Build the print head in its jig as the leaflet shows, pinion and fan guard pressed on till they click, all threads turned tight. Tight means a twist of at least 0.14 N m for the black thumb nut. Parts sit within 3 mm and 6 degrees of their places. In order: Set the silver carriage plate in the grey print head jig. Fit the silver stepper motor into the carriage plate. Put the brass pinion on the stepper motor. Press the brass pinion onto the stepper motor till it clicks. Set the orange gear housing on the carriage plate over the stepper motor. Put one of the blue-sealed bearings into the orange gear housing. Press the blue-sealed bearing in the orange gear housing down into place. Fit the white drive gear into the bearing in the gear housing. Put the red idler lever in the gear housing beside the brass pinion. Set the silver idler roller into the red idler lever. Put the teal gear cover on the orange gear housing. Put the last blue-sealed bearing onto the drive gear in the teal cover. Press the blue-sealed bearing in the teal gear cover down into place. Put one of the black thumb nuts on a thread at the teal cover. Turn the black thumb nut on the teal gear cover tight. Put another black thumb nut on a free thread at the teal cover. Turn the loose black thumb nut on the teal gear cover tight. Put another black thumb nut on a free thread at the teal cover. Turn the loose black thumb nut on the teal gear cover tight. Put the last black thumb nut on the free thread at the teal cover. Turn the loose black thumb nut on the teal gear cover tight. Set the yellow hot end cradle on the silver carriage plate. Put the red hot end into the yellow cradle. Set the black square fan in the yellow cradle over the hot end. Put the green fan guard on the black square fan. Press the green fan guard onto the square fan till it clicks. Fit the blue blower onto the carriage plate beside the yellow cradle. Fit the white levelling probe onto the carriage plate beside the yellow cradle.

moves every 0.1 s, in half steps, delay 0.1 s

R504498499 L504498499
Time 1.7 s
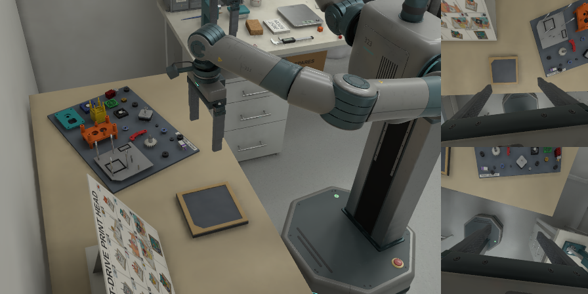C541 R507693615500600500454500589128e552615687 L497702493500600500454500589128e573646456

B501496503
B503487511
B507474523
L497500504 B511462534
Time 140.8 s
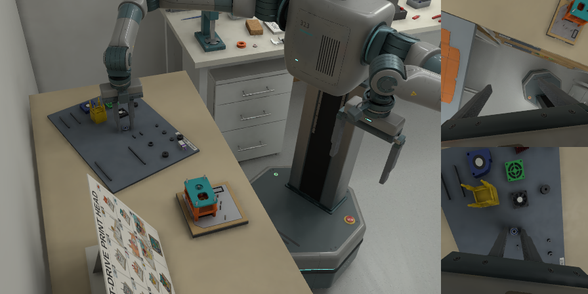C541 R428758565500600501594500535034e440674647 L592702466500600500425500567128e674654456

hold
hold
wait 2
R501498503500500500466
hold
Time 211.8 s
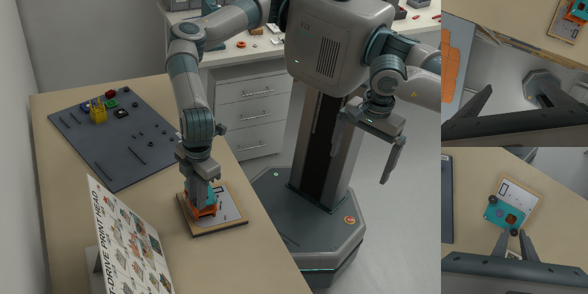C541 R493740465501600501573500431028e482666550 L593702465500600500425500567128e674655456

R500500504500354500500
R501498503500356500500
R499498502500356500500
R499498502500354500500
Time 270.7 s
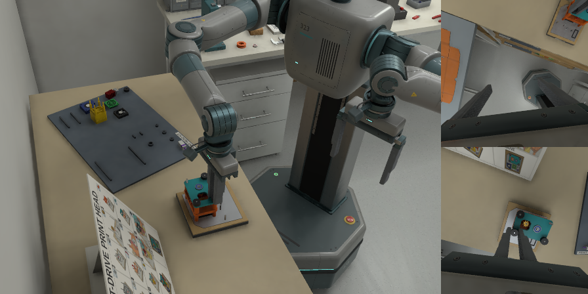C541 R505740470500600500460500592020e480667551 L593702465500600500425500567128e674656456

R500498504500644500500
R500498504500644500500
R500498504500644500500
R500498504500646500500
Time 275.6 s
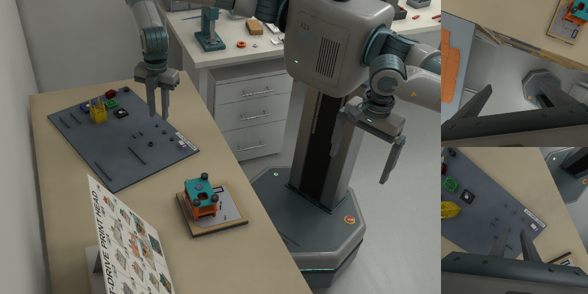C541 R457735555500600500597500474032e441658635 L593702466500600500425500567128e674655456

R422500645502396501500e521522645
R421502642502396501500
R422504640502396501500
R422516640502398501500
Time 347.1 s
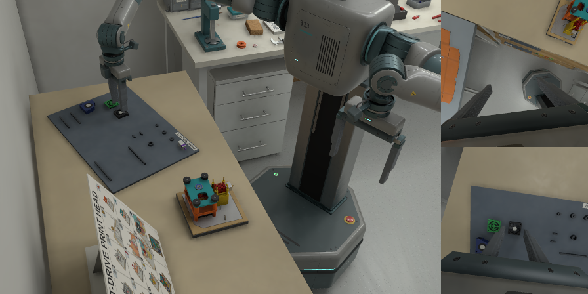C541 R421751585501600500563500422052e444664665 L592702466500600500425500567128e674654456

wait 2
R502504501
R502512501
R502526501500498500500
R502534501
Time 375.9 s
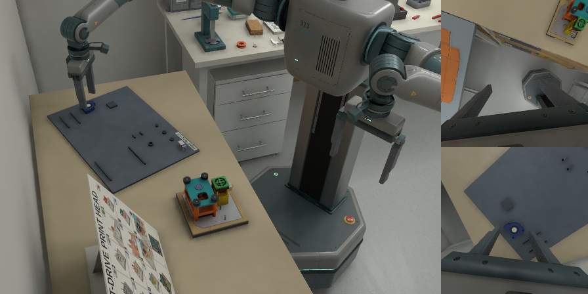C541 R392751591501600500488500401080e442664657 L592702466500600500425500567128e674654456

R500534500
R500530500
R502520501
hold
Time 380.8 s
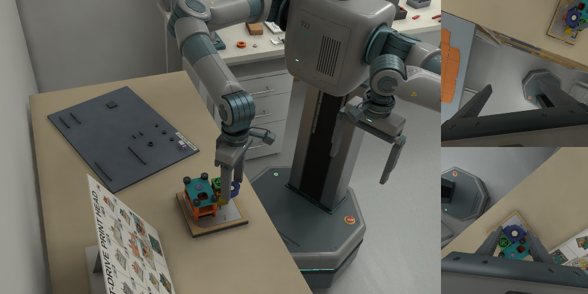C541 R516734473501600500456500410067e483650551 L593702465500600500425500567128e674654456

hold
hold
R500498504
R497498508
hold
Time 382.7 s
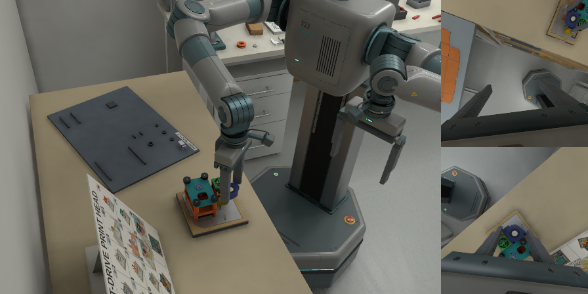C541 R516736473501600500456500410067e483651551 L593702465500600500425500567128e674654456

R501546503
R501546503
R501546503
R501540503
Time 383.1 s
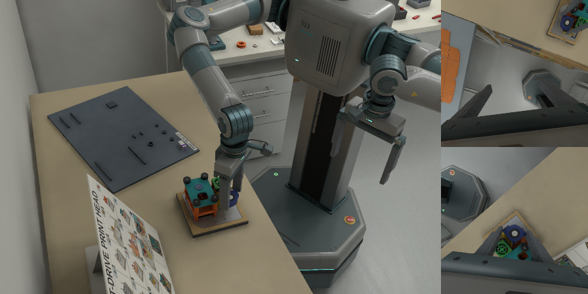C541 R516744474501600500455501411067e483655550 L593702465500600500425500567128e674654456

R501534503
R501526503
R501518503
R499510502
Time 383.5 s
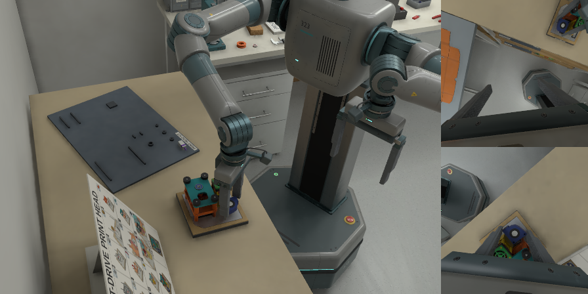C541 R516750473501600500455500411067e483659550 L593702465500600500425500567128e674654456

hold
R500502504
hold
hold
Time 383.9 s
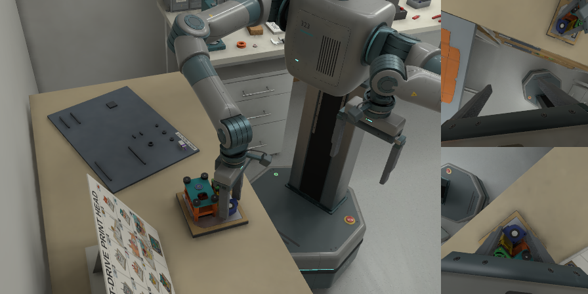C541 R516752473501600500455500411067e483660549 L593702465500600500425500567128e674654456

hold
R501500503
R501502503
R501508503
R501512503
R501514503
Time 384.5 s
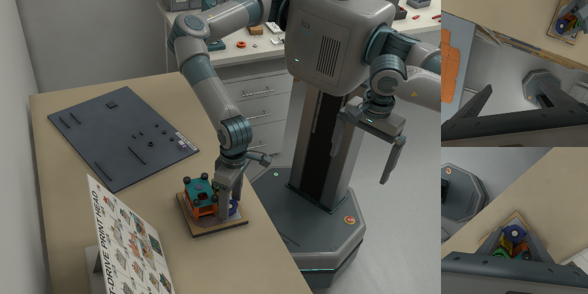C541 R516753473501600500455500411067e483661549 L593702465500600500425500567128e674654456

R501514503
R501510503e507508493
R501508503e507506493
hold
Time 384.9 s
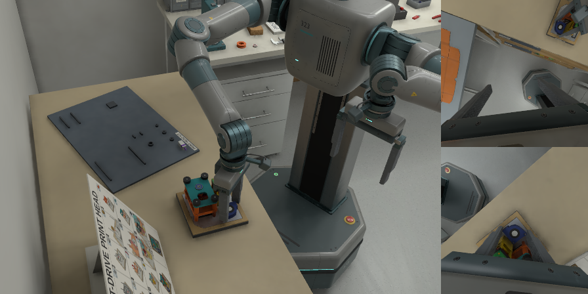C541 R516755473501600500455500411067e483662549 L593702465500600500425500567128e674654456

R501502503
hold
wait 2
R501502503500500500510
R501502503500500500507
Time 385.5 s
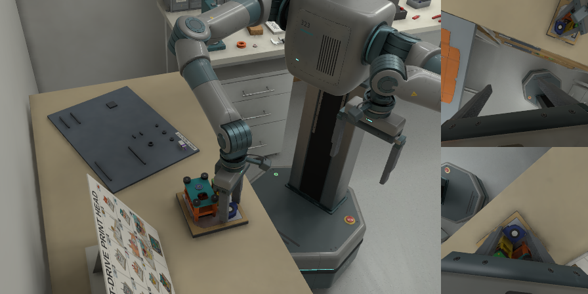C541 R516755473501600500455500411067e483662549 L593702465500600500425500567128e674654456

hold
hold
R500490504
R500478504
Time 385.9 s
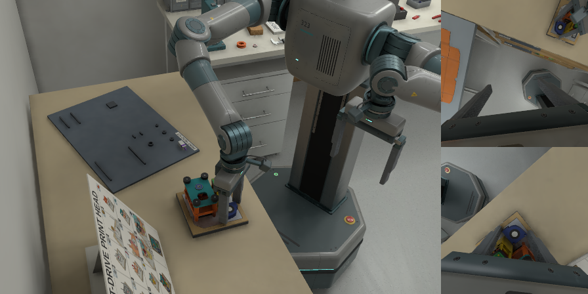C541 R516756473501600500455500411074e484662549 L593702465500600500425500567128e674654456

R500454504
R499422502
R501402503
R501398503
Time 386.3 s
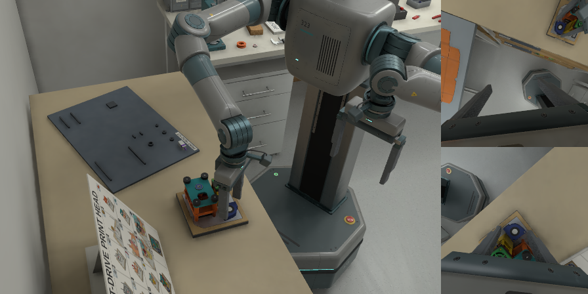C541 R516750474501600500455500411074e483658549 L593702465500600500425500567128e674654456

R499420509502498501500
R494448517502494501500
R480474544502484504500
R463490583504470509500
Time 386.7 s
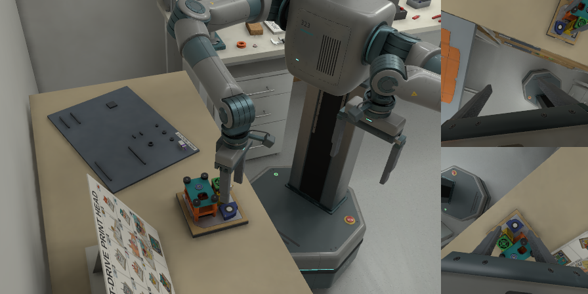C541 R516735474501600500456500410074e483650551 L593702465500600500425500567128e674654456

R444496621505456515500
R430496647505446519500
R425498658503440521500
R423500662503438521500
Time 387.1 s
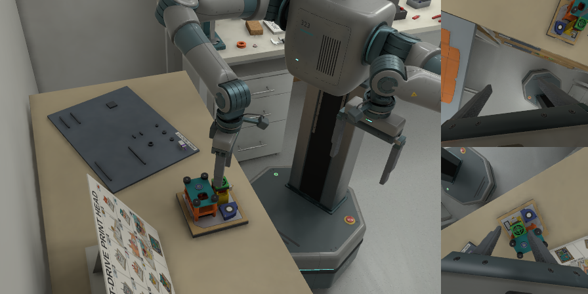C541 R508735491493600501477500403074e472644562 L593702465500600500425500567128e674654456

R422512664502438523500e427470617
R423528662501438522500e431482622
R424546660498438522500
R427562655496440521500
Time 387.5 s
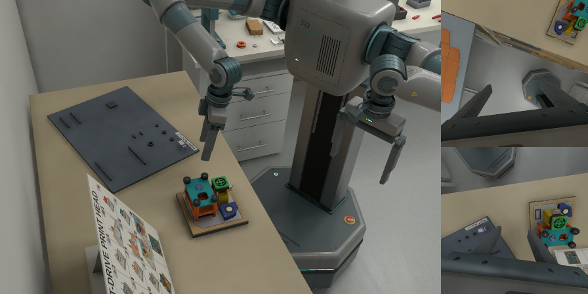C541 R494736518480598496513499401074e459638583 L593702465500600500425500567128e674654456

R438562638496446518500
R451554613496456514500e451538606
R467536576496470510500e470526575
R481520545499484506500
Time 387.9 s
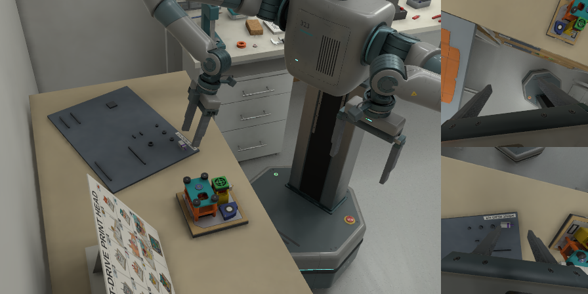C541 R483746541473595485545499411074e448644604 L593702466500600500425500567128e674654456

hold
R499502506502498501500
hold
hold
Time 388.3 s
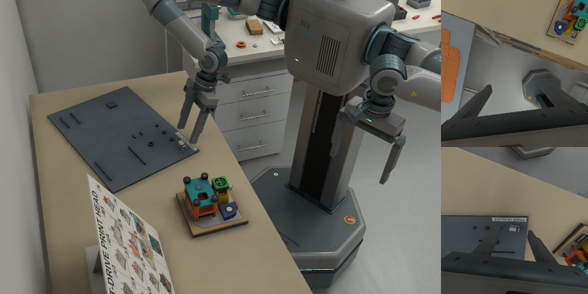C541 R481749547471594482551500414074e446645610 L593702465500600500425500567128e674654456

hold
R499500502500500500470
R499502502
R496512500
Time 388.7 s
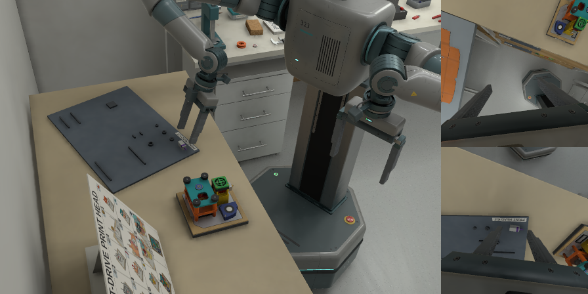C541 R481749547471594483551500414056e446645610 L593702465500600500425500567128e674654456

R494520499500498500500
R490528496e488538504
R490530496e484552511
R490528496
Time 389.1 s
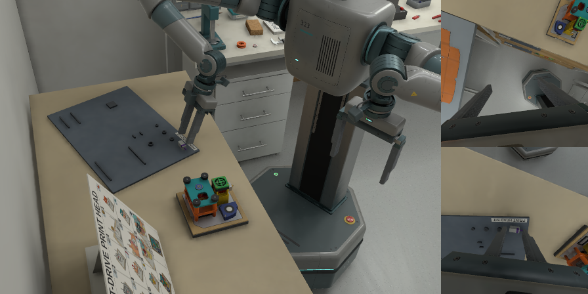C541 R480752546472594483552500415044e445648610 L593702465500600500425500567128e674654456

R492524497
R496514500
R497506501
R499502502
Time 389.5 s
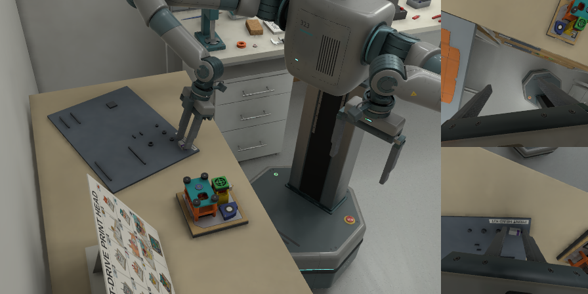C541 R478757545472594483552500415044e444655610 L593702465500600500425500567128e674654456

hold
hold
hold
hold
R502498501498500499494
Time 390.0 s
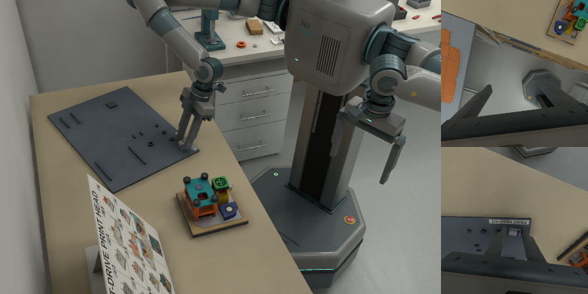C541 R478757545471594483552500415044e444655611 L593702465500600500425500567128e674654456

hold
R501498503500500500494
hold
R499498502500500500494
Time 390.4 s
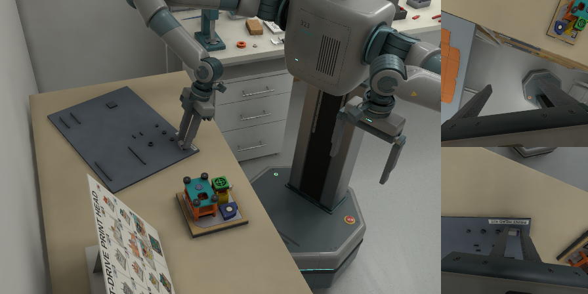C541 R478757545472594482552500415032e444655611 L593702465500600500425500567128e674654456

hold
R501492503500500500494
R501480503
R506456494502492497500
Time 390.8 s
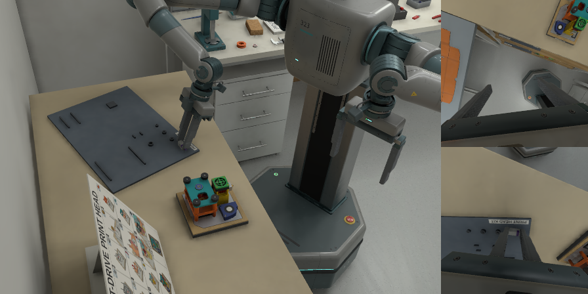C541 R478757545472594483552500415031e444655611 L593702465500600500425500567128e674654456

R516424477506478490500e510442511
R533406455513456482500e517426499
R548406431520434479500e527424472
R562418411523414479500
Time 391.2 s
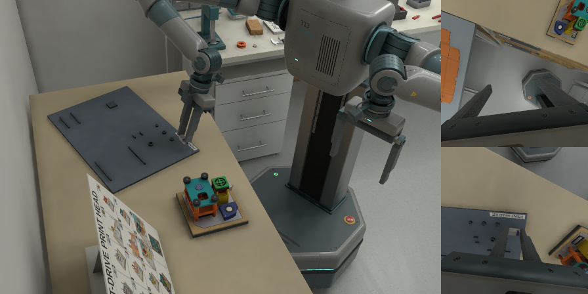C541 R480747542478596483561500421031e445647612 L593702466500600500425500567128e674654456

R571440389518394486500
R576460373509380494500
R577480364491376499500e526520408
R574492369474380500500
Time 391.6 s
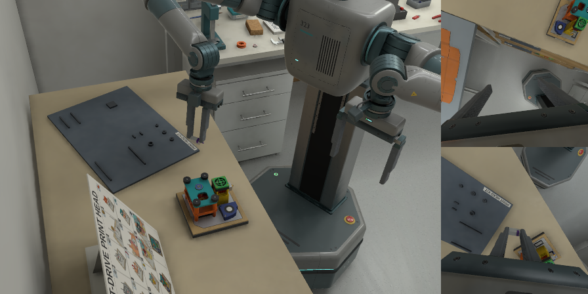C541 R491735524495599488594500466031e451640600 L593702465500600500425500567128e674654456

R560496391466402498500
R545500420467428496500
R527516449477458495500
R517534468
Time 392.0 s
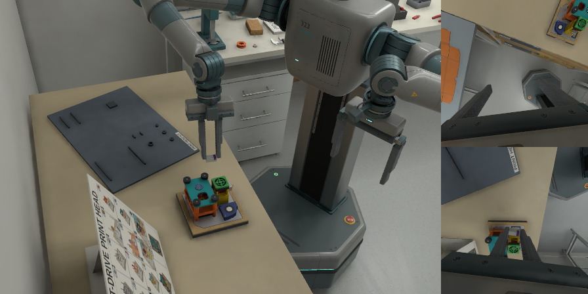C541 R502734504508596474597499526031e452646591 L593702465500600500425500567128e674654456

R511552479
R510558480497498501500
R506560483e509534470
R506558483
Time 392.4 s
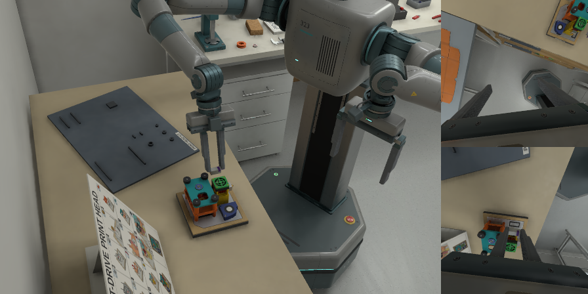C541 R505742499512595470594499535031e452653588 L593702465500600500425500567128e674654456

R506548487
R506538490
R503524495
R501514498
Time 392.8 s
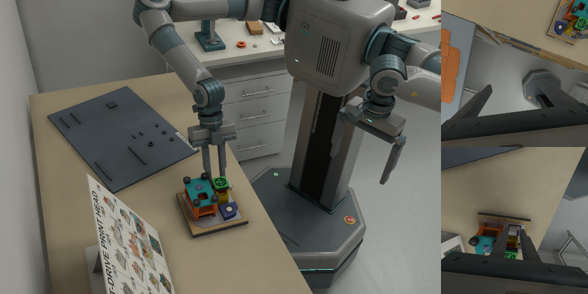C541 R506751496512595470594500535031e454658584 L593702465500600500425500567128e674655456

hold
hold
hold
hold
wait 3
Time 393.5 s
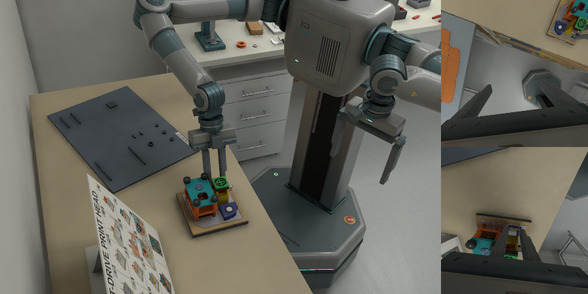C541 R506753495512595469594500535031e454660583 L593702465500600500425500567128e674655456

hold
R501500503
R502502501
R502506501
R502510501
R501510503
hold
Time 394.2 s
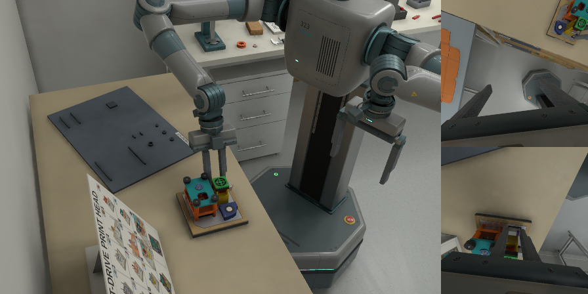C541 R506754495512595470594500535031e454660582 L593702465500600500425500567128e674655456

hold
hold
hold
R501500503500500500510
R501500503500500500507
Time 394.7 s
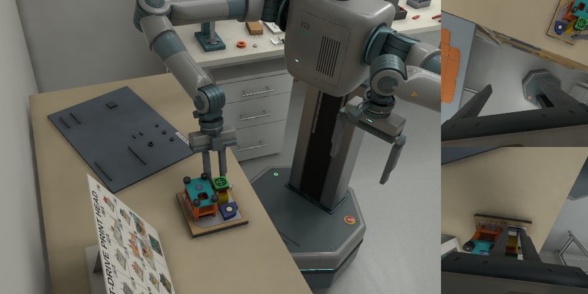C541 R506755495512594469594500535031e454661582 L593702465500600500425500567128e674655456

hold
R499498502
R498494503
R499486506
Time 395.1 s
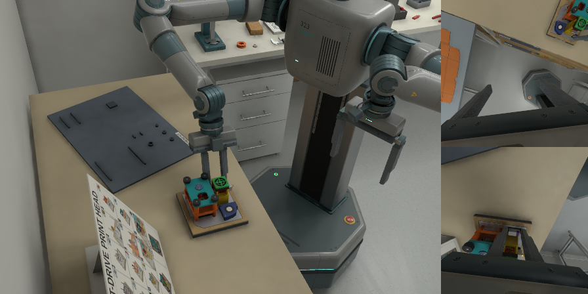C541 R506755495512594469594500535038e454661582 L593702465500600500425500567128e674655456

R497466512
R494442522502500501500
R491418530
R490400536e491436541
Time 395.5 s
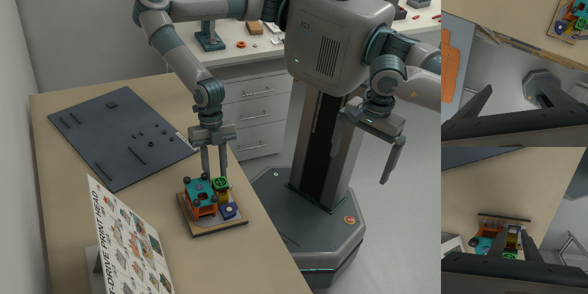C541 R506749497511595470594500535038e453658584 L593702465500600500425500567128e674655456

R489400533
R491414530
R494442522
hold
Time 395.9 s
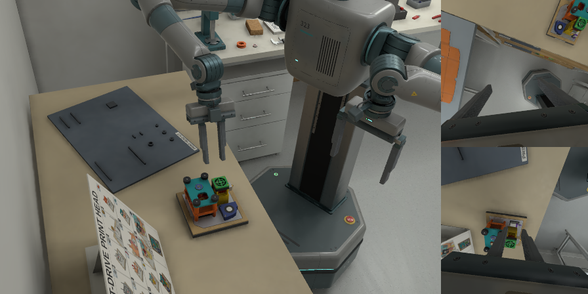C541 R504733502511595470594500535038e452648591 L593702466500600500425500567128e674655456

R499488506
hold
hold
hold
R498490503506500501540
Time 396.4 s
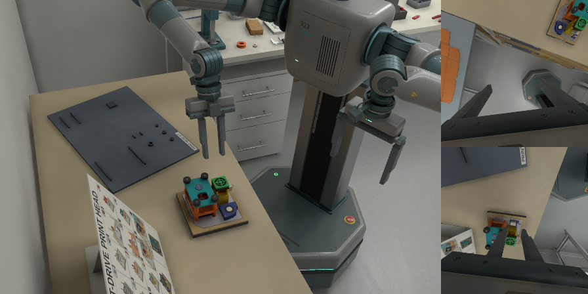C541 R504731503511595470594500535038e452646593 L593702465500600500425500567128e674655456

R497478508514500504540
R496460510525500509540
R497448512534500514540
R499442513538500514540
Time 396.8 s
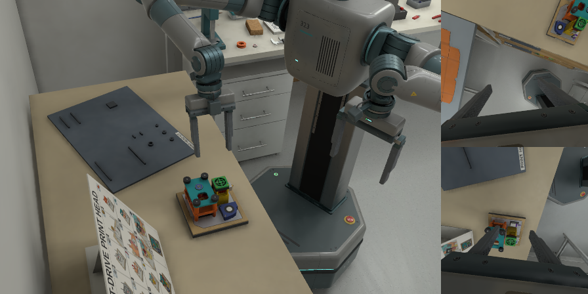C541 R503727504508597479594499535098e454643590 L593702465500600500425500567128e674655456

R499444513537500513515
R498458511527500510500
R499472509516500508500
R499486506
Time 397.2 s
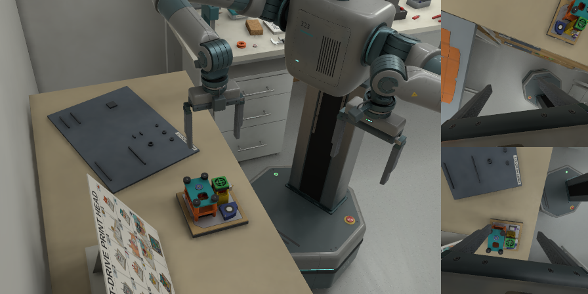C541 R503719505501600498594499535128e462635581 L593702465500600500425500567128e674655456

R500492504503500502500
hold
R501498503
hold
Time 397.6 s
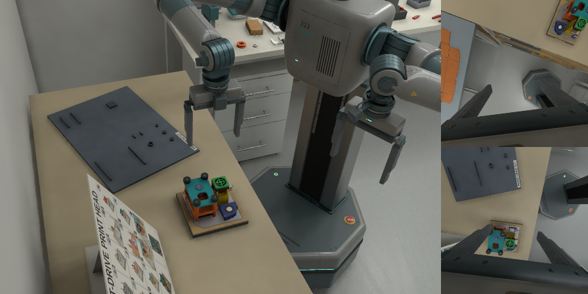C541 R503717506500600501594500535128e463634579 L593702465500600500425500567128e674655456

hold
hold
hold
hold
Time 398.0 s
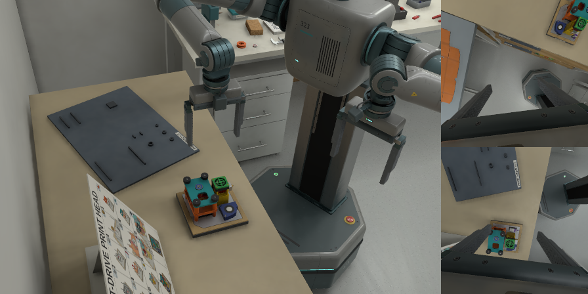C541 R503717506500600501594500535128e463634579 L593702465500600500425500567128e674655456

hold
hold
hold
hold
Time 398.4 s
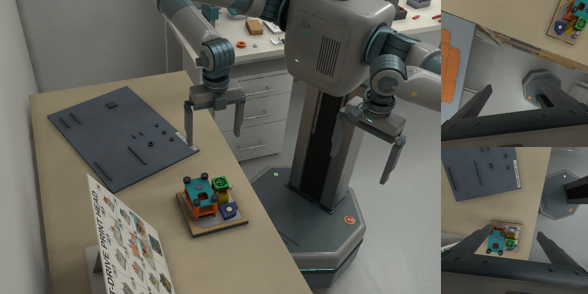C541 R503717506500600501594500535128e463634579 L593702465500600500425500567128e674655456

done
